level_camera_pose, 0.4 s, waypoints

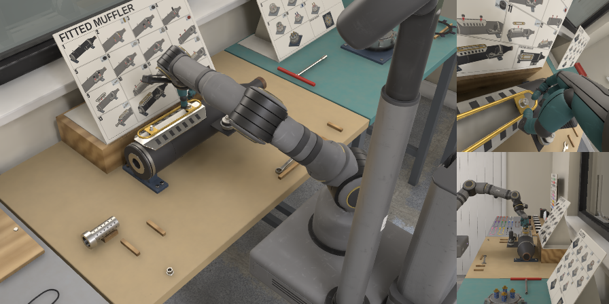R -105 847 1166, 0 100 0, 26 0 97, 10, tips 14 23 91, 15 55 92, 5 36 62. Base. Camera 1828, 0 66 75, 100 0 0
R474712542500600500526500597010t500500500i500500500m500500500 B500500500

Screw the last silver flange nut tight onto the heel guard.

R473712531500600500516500599015t500496500i499504500 B500500501
